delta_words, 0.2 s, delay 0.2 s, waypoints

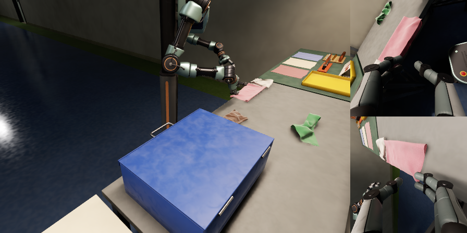R 397 549 1206, 45 65 61, -30 76 -58, 24, tips 0 -21 146, 12 20 147, -12 20 146. L 423 554 1521, 31 58 -76, -81 58 11, 24, tips 0 21 145, 12 -20 147, -12 -20 146. Base. Camera 1458, 0 54 84, 100 0 0

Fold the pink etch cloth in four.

R right 2 down 1 near 1 tipaway 0 open 1t500500500i500500500m500500500 L down 1 near 1 tipaway 0t500500500i500500500m500500500 B499399645
